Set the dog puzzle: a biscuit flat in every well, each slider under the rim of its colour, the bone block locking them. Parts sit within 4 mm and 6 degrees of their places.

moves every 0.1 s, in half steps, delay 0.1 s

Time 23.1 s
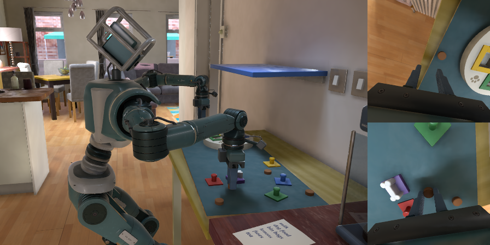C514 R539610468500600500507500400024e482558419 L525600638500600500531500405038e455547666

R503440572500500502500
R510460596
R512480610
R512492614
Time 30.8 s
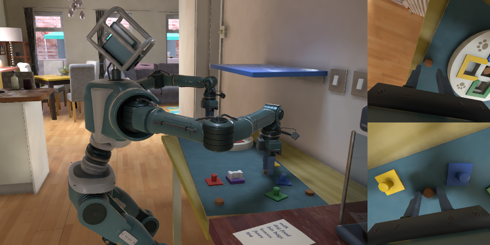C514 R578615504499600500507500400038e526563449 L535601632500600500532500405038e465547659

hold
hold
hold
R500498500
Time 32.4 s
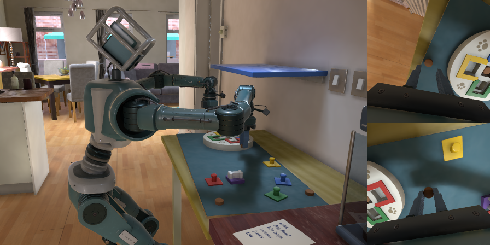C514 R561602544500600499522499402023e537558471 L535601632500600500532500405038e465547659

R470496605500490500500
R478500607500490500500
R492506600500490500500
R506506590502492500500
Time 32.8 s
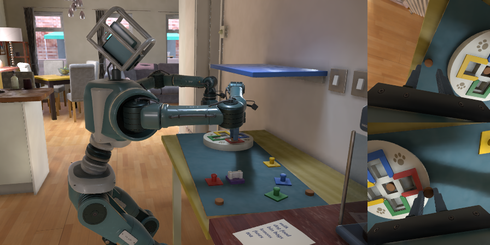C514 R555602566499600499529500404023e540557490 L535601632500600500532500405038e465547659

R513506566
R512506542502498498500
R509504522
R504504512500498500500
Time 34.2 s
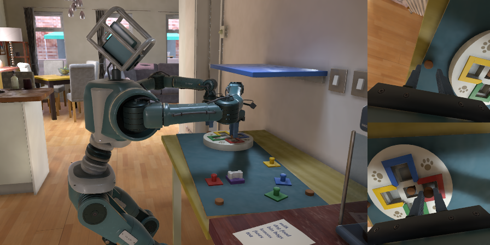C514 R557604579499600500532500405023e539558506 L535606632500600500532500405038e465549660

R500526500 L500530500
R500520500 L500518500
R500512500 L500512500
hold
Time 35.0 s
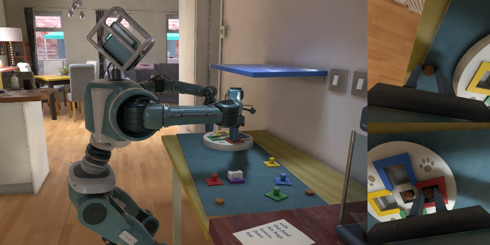C514 R557610579499600500532500405025e539560506 L535614632500600500532500405038e465553660

hold
hold
hold
R500498500
R500484500 L500488500
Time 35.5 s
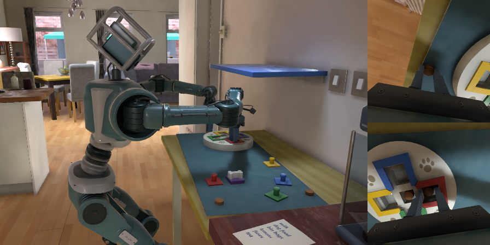C514 R557610579499600500532500405030e539560506 L535614632500600500532500405024e465553660

R498470496500502500500 L502474496
R491466472500506500500 L507452486
R486470443500510500508 L515442473
R481482413500520500500 L526444451
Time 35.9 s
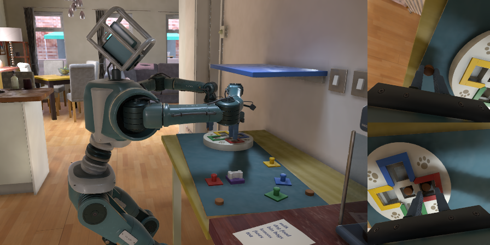C514 R556605576499600500530500405030e539558504 L536607630500600500532500405024e466551659

R476492401500528500500 L537456430
R476498395500532500500 L543478418
R476498393500532502500e486496392 L545496416e550494440
R474498393500534502500 L539510424e542498444
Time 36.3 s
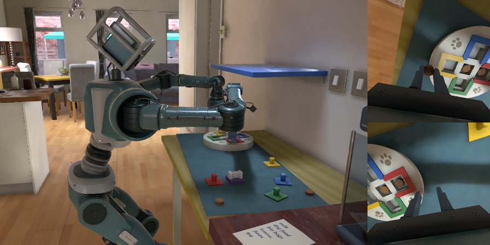C514 R552602555500600500511500401038e539558484 L543600616500600500532500405024e474547650

R474498393500534502500 L532512439
R476498395498534500500 L522512459
R476498395498532500500 L513510475
R474498395500532502500 L507506486
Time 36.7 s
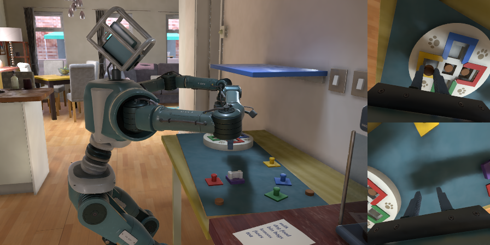C514 R547602533500600500487500401038e533558462 L549602605500600500532500405024e482547640

R474498393500534502500 L504504492
R476498393498534502500
R476498393498532500500
R476498395500532500500 L500500500
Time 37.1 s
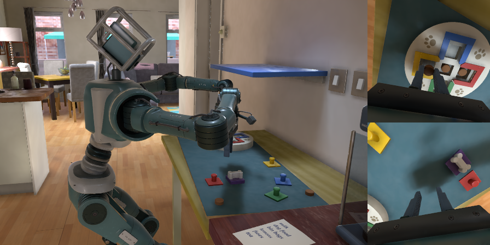C514 R542601511500600500464500407038e521559442 L550603603500600500532500405024e483548638

R476498395500534500500
R476498393498534502500
R476498393498532502500
R476498395500532500500
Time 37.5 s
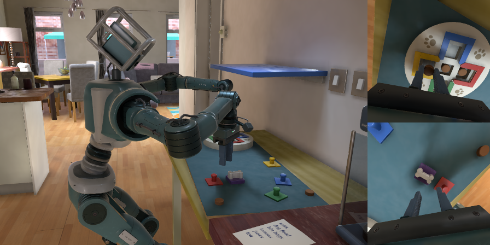C514 R537601489499600500443499418038e501559427 L550603603500600500532500405024e483548638

R474498395500532500500
R474498395500534500500e399506470
R476498395498532500500e403510478
R478502403498526500500
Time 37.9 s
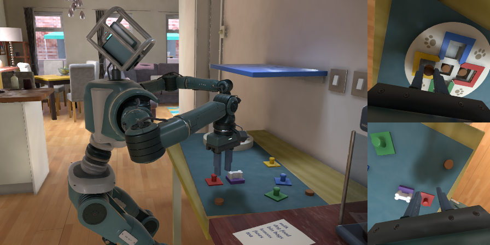C514 R532600467500600500425500434038e479558418 L550603603500600500532500405024e483548638

R481504413500520500500
R486506437500512502500
R490506460
R495506480498502500500
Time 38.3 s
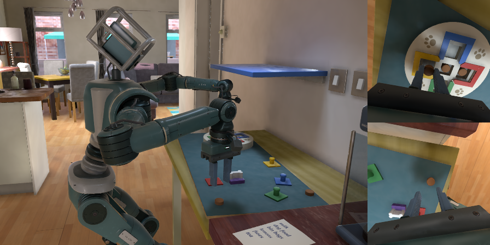C514 R528601451499600500417500444038e463559416 L550603603500600500532500405024e483547638

R500504488
hold
R500502498
hold
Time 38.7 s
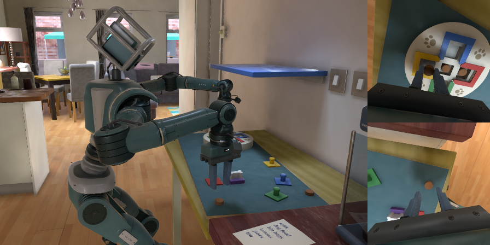C514 R528602449500600500417500444038e461559416 L550603603500600500532500405024e483547638

hold
hold
R500512502
R500526502 L500502500
R498542500 L500510500
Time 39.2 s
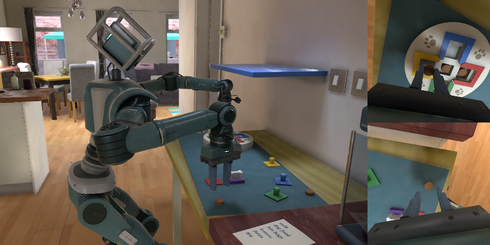C514 R528604449499600500417499444038e461559416 L550603603500600500532500405024e483547638

R498548498e494504498 L500520500
R500542500e496506498 L500526500
R502530500 L500524500
R500518500 L500518500
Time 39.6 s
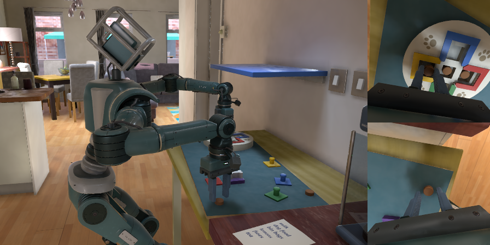C514 R528612449499600500417499444038e460559416 L550607603500600500532500405024e483549638

R500510500 L500512500
hold
R500502500
R500500500500500500482 L500500500498500500510
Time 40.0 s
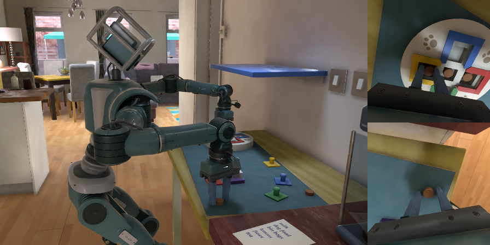C514 R528614449500600500417499444038e460559416 L550609603500600500532500405024e484551638

L500500500498500500507
hold
L500500500
R500498500 L500496500
R500486504 L500484500
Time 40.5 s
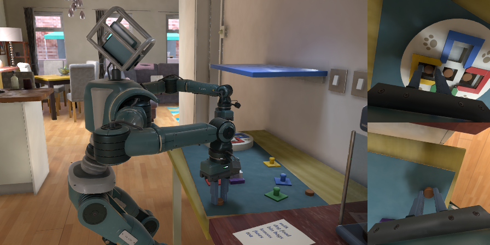C514 R527614449500600500417499444024e460559416 L550609603500600499532499405031e483551639

R500470512500500500496 L496470502
R504462540500502500500 L478462513500494500500
R505460570 L457462528500488500539
R508466592500504500500 L436472545500480500500
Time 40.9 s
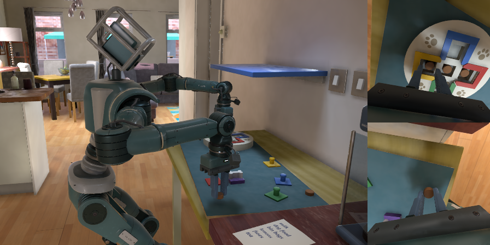C514 R528609452500600500417500445023e462559416 L548604604500600499533499406031e482548640

R508472604500506500500 L422482553500476500500
R508478610502506500500 L416484557500474500500
R508482612502506500500 L418478559500472502500
R510488610500508500500 L424468561500472502500
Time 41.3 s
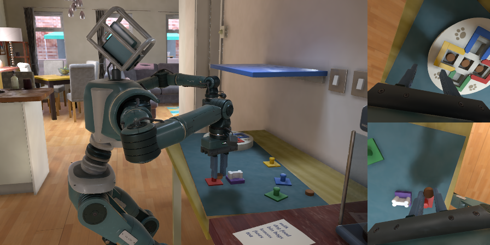C514 R529603473500600499415499448023e479558418 L534599614501600500548499412061e469545655

R510492610500508500500 L430458561500474502500e424476547
R510496612502506500500 L434452563500474500500
R512498612502506500500e609496568 L436448561500474502500e455486522
R512498612500506500500 L444452556500476502500e435492529
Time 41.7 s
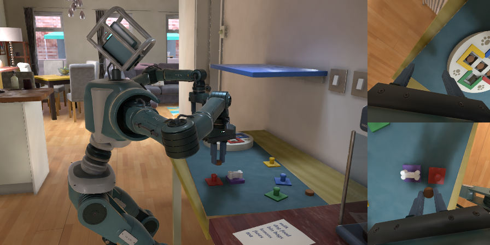C514 R531601496500600500412499452023e502559427 L519591627501600500564499423070e453541665

R514498612500508500500 L452460548500480500500e443488520
R512500612 L465470535500488500500
R512500612502506500500 L479480521500494502500
R512500610502506500500 L490490510
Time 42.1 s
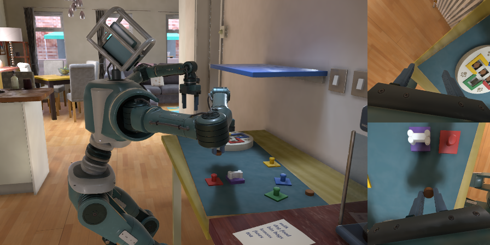C514 R534601519499600499410499456023e523557445 L509582637501600500574500433070e442539670

R510500610502508500500 L494494506
R510500612500506498500e546488604
R512500612500506498500
R512498612502506500500
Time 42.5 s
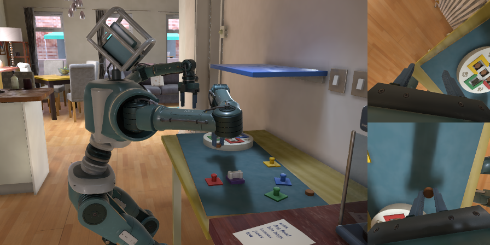C514 R536601542499600499408499460023e535557467 L507581638500600500575500433070e440539670

R512500612502506500500 L500500500
R512502610502506500500
R512502610500506500500
R512504604500506498500
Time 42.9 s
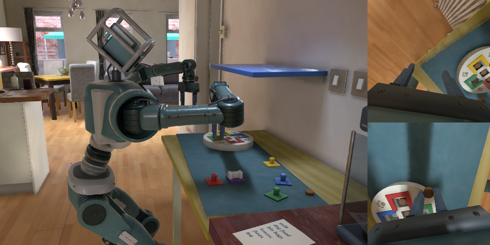C514 R538601565499600499407499465023e540555490 L507581638500600500574500433070e440540670

R512506592502504498500
R509508568
R506508542
R503508522
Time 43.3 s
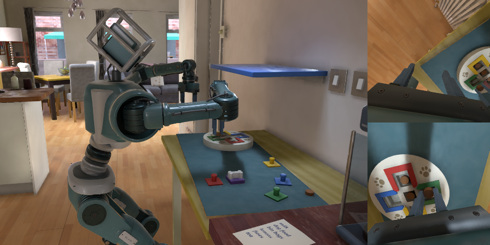C514 R540602584499600499405499467023e538555509 L507581638500600500574500433070e440540670

R502504512
hold
hold
hold
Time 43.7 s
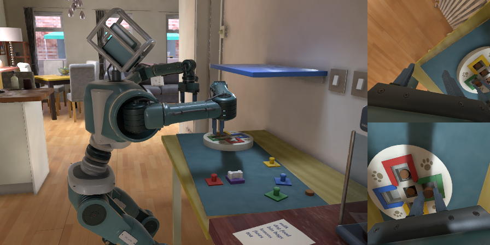C514 R540603587499600500405499467023e538555512 L507581638500600500574500433070e440540670

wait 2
R502512500
R502522502
R502528502
R500524500
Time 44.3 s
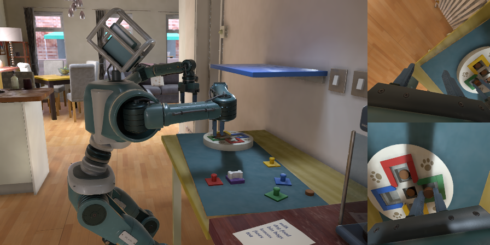C514 R541606587499600500405499467023e538557512 L507581638500600500574500433070e440540670

R500520500
R500512500500502500510
R500506500500502500507
R500502500500500500500
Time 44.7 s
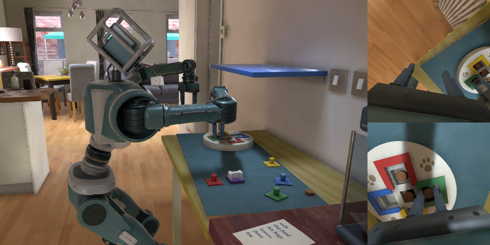C514 R541610587499600500405499468025e538559512 L507581638500600500574500433070e440540670

hold
R500496500
R500484500
R502470496
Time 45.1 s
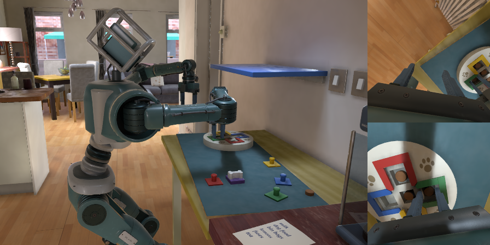C514 R541610587499600500405499468030e538559512 L507581638500600500574500433070e440540670

R513464471
R526464445500500500508
R539476420
R544488406
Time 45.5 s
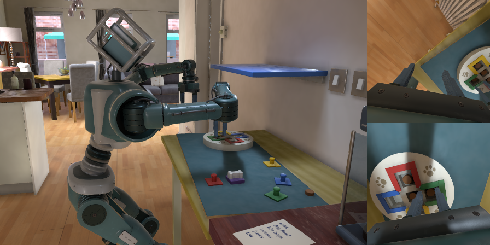C514 R543603582500600500405500468035e539556507 L507581638500600500574500433070e440540670

R548496398
R548498398
R546500400
R546500400
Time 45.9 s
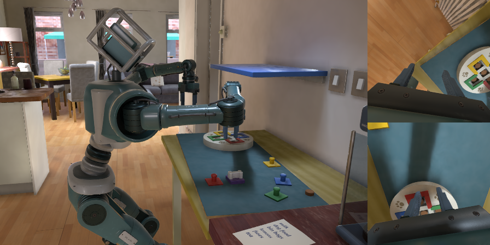C514 R553601562500600500405500468038e540556488 L507581638500600500574500433070e440540670

R548498400
R548498400
R548498400
R548498398
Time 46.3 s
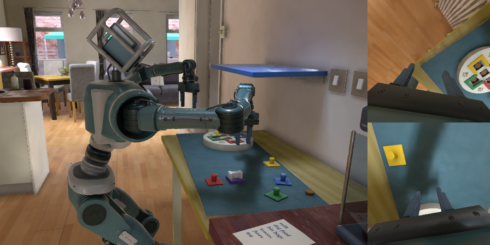C514 R563601541499600500405500468038e537557471 L507581638500600500574500433070e440540670

R548498398
R548500400498500500500
R548500400
R546498400e476492459
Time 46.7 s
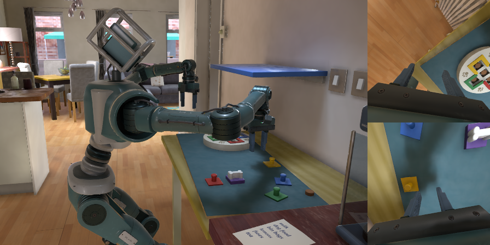C514 R573601520499600500405499468038e531558458 L507581638500600500574500433070e440540670

R546498400
R548498400
R548500400
R548500398
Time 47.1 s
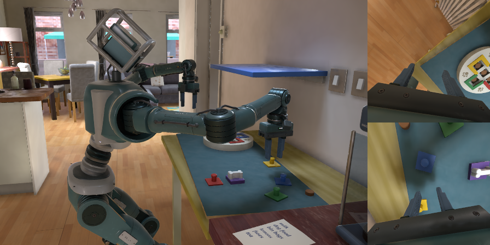C514 R583601500499600500405499468038e527557451 L507581638500600500574500433070e440540670

R546498400
R546500400
R544502406
R541504416
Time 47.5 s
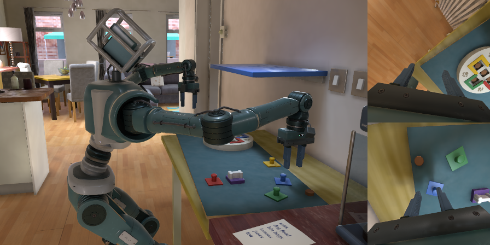C514 R593600479499600500405499468038e525557448 L507581638500600500574500433070e440540670

R530506441
R519506463
R509506482
R506504490
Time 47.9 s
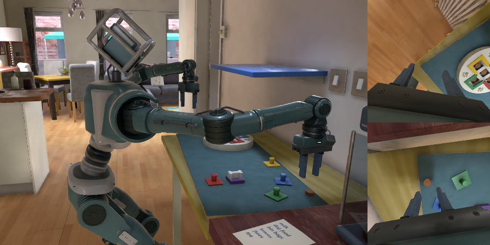C514 R599602465499600500405499468038e527557450 L507581638500600500574500433070e440540670

hold
hold
R500500500
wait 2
R500514500
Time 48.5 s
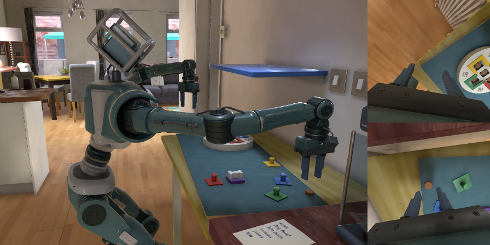C514 R600602464499600500405499468038e527557451 L507581638500600500574500433070e440540670

R500528500
R502542500
R502548502
R500544502
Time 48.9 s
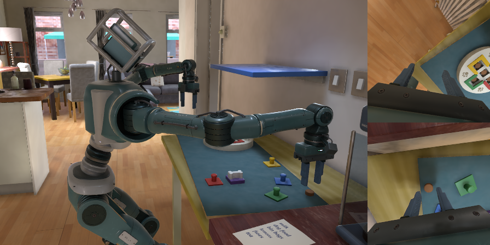C514 R600608464499600500405499468038e527559450 L507581638500600500574500433070e440540670

R500532500
R500518500
R500510500
hold
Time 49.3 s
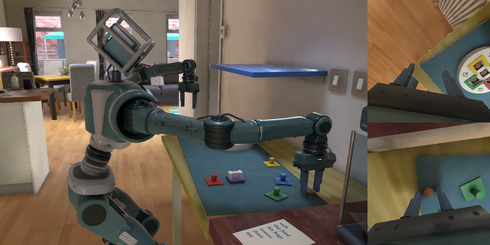C514 R600614464499600500405499468038e527562450 L507581638500600500574500433070e440540670

R500502500
R500500500500500500482
hold
hold
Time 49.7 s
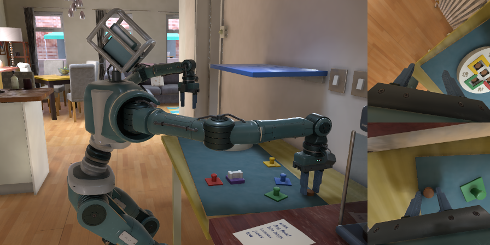C514 R600615464499600500405499468031e526562450 L507581638500600500574500433070e440540670

hold
R500498502
R500486504
R498470510500500500496
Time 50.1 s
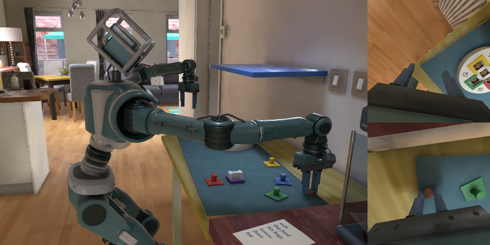C514 R600614464499600500405499468024e526562450 L507581638500600500574500433070e440540670

R497460536
R495458566
R490462590
R486470601e511484522
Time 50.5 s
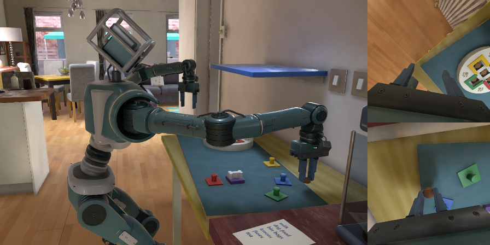C514 R599607473500600499405499468023e527560451 L507581638500600500574500433070e440540670

R482480607
R480488607
R476496609
R474500607
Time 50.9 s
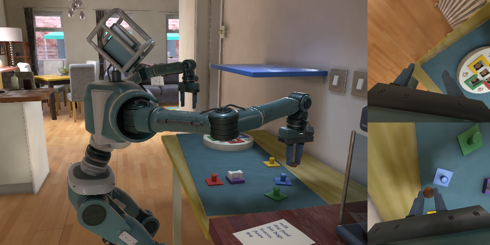C514 R595603495500600499405499468023e531557457 L507581638500600500574500433070e440540670

R474502607
R474502607
R474502607
R474500607
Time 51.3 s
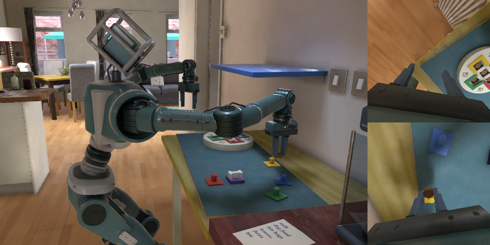C514 R590603518499600499405499468023e535557466 L507581638500600500574500433070e440540670

R472502607
R472504607
R474504605
R474502605
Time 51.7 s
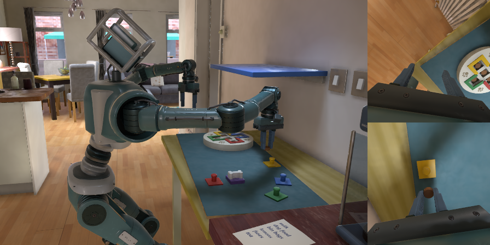C514 R584604540499600499405499468023e538558479 L507581638500600500574500433070e440540670

R472498607
R470494607
R468492605
R466494603
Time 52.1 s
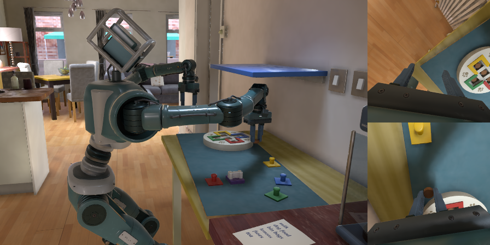C514 R578603562499600499405499468023e540557496 L507581638500600500574500433070e440540670

R466498603
R466500603
R466500597
R469500585
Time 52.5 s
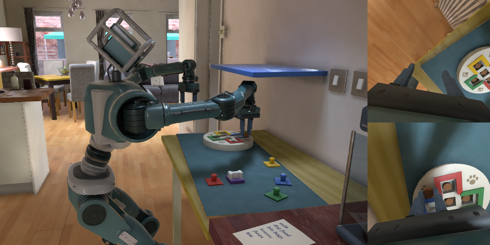C514 R571603583499600499405499468023e537556515 L507581638500600500574500433070e440540670

R476504563
R485506539
R493506520
R496504510
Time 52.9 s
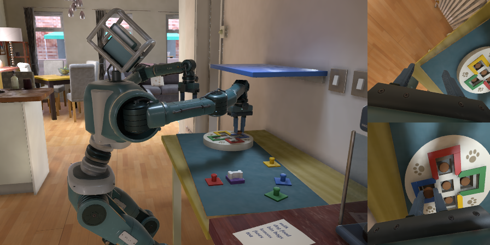C514 R566603595499600499405499468023e532556528 L507581638500600500574500433070e440540670

R498502506
hold
hold
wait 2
R498510500
